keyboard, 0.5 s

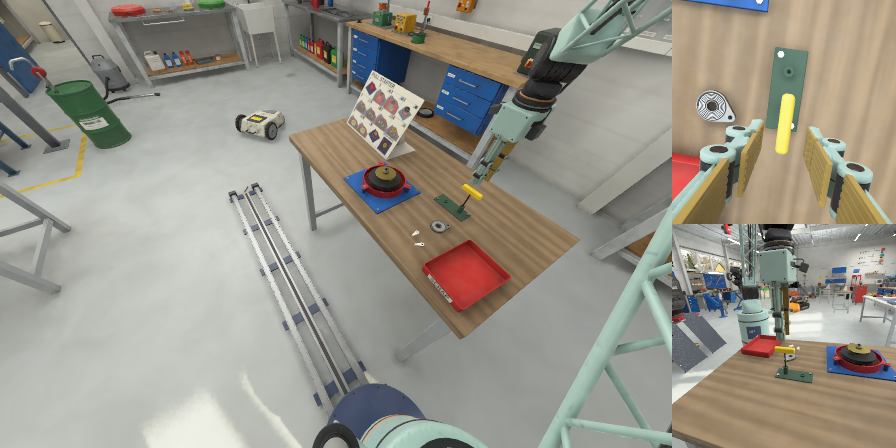R 509 503 611, -1 100 0, 86 1 51, 45. Base. Camera 696, 0 78 62, 100 0 0

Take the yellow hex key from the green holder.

> a1 f31 w3 j1
